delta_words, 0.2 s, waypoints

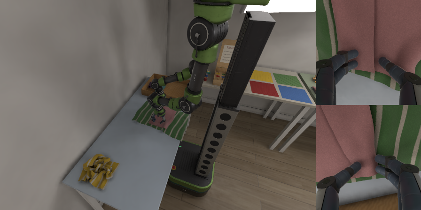R 11 932 1052, -15 99 5, -92 -16 36, 26, tips 0 -22 145, 12 21 147, -12 21 147. L -4 934 859, -16 99 6, 92 17 -36, 38, tips 0 28 146, 12 -27 146, -12 -27 146. Base. Camera 1760, 0 66 75, 100 0 0

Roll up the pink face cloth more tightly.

R left 1 down 1 tipnear 2 tipright 4 open 1t500499500i500500501m500500500 L left 1 down 1 away 1 tipnear 1 tipright 3 open 1t500501500i500500500m500500500 B500500500
